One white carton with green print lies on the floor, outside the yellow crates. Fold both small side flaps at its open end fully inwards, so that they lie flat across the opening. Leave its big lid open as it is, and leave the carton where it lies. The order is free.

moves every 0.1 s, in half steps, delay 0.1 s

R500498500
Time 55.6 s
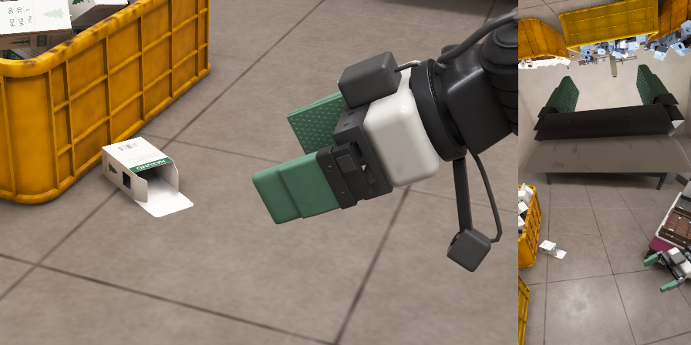C529 R511580387416550522474500403094e572542382

R499500504497502500500
R496504515494506498500
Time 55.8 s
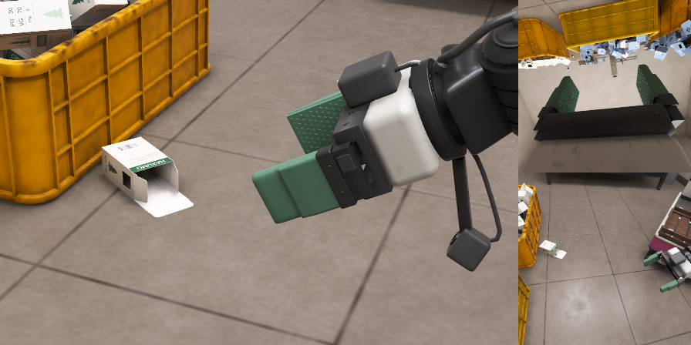C529 R511580387416550522474500403094e572542382

R491508529485512496500
R488512542478518495500
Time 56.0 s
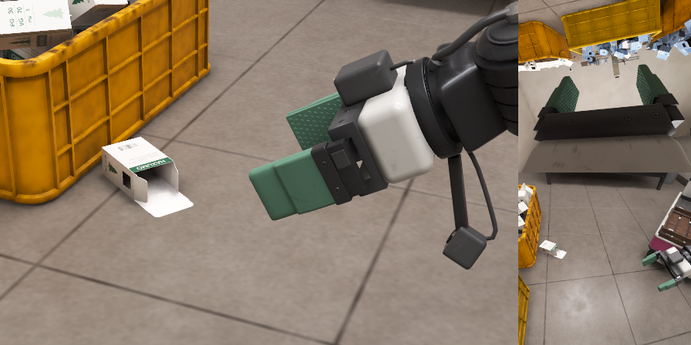C529 R511581389417552523472497404094e572542383

R484514552474522494500
R483516557473524495500
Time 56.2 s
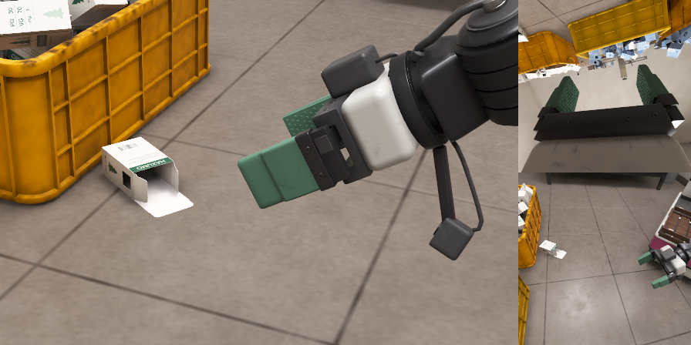C529 R509583396421556524463487408094e568542389

R484516560471526497500
R482516558471526497500
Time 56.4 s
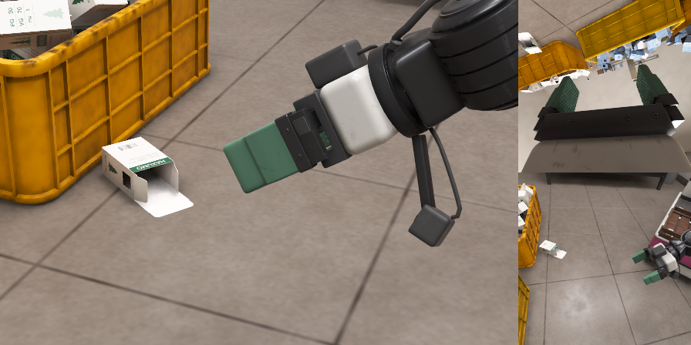C529 R507585402424560525454478414094e565542394

R482516558471526497500
R483516557471526497500
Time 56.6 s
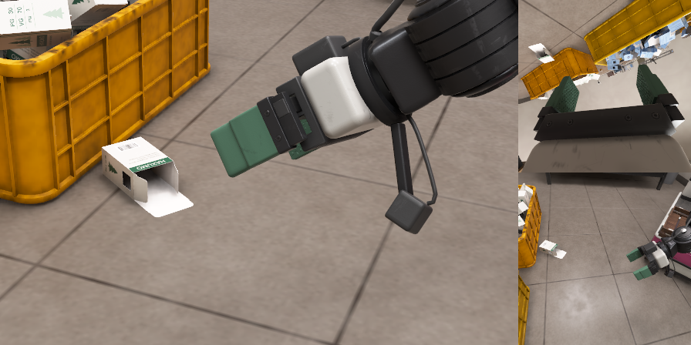C529 R506587408427563526446470422094e562542399

R484516560470526498500
R482518558472526500500
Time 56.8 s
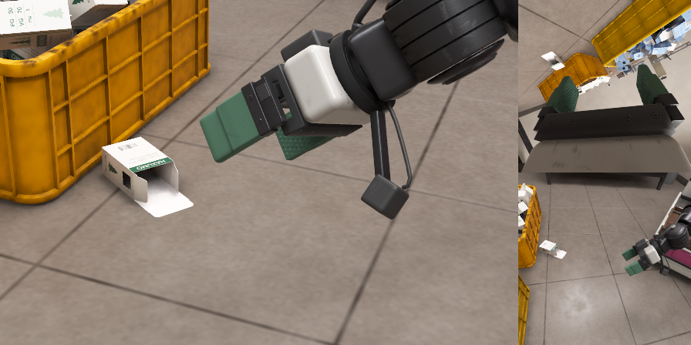C529 R504589414430566525439462431094e559543405

R482518558472528500500
R483518557472528500500
